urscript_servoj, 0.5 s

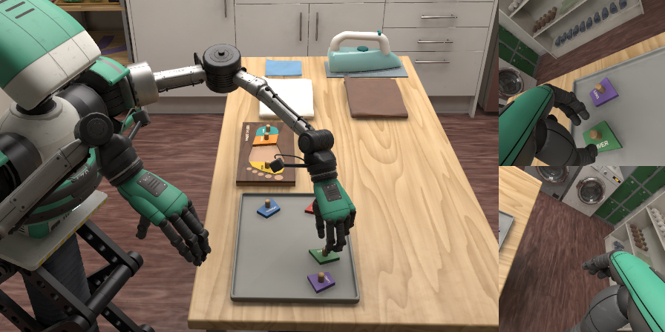R joints 105 60 -64 122 -103 97 -122, 458 -185 285, 0 0 -100, 100 0 0, 96, tips 15 -12 123, 21 106 124, 4 106 125, -13 107 122, -28 104 102. L joints 107 43 -112 77 115 -41 -24, 627 171 57, 0 0 -100, -67 74 0, 35, tips 15 -22 124, 24 -72 125, 6 -71 125, -10 -40 66, -22 -39 60. Torso joints 233. Base. Camera 871 -806 899, -34 77 -54, 92 38 -3
servoj([1.8348, 1.0474, -1.1200, 2.1273, -1.7893, 1.6947, -2.1329]) # right
rq_move(0) # right
set_thumb([0.015, -0.012, 0.123]) # right
set_index([0.021, 0.106, 0.124]) # right
set_middle([0.004, 0.106, 0.125]) # right
set_ring([-0.013, 0.107, 0.122]) # right
set_little([-0.028, 0.104, 0.102]) # right
servoj([1.8681, 0.7532, -1.9559, 1.3493, 2.0055, -0.7223, -0.4221]) # left
rq_move(163) # left
set_thumb([0.015, -0.022, 0.124]) # left
set_index([0.024, -0.072, 0.125]) # left
set_middle([0.006, -0.071, 0.125]) # left
set_ring([-0.010, -0.040, 0.066]) # left
set_little([-0.022, -0.039, 0.060]) # left
set_torso([0.233])
set_base([0.000, 0.000, 0.0000])

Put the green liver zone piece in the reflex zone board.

servoj([1.8412, 1.0452, -1.1156, 2.1255, -1.7848, 1.7008, -2.1333]) # right
servoj([1.8561, 0.7339, -2.0005, 1.3355, 2.0348, -0.6702, -0.4472]) # left
rq_move(197) # left
set_thumb([0.015, -0.028, 0.124]) # left
set_index([0.024, -0.064, 0.125]) # left
set_middle([0.006, -0.063, 0.125]) # left
set_little([-0.021, -0.040, 0.059]) # left
set_torso([0.230])
